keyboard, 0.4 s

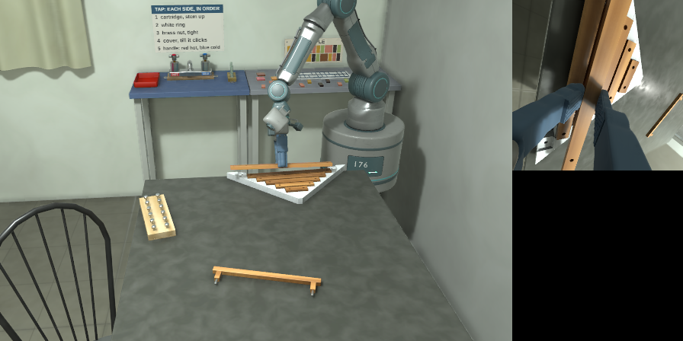R 91 760 1500, 4 87 -49, 14 -49 -86, 21. Base. Camera 1584, 0 46 89, 100 0 0

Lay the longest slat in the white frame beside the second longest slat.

> d19 f3 w34 k2 x21
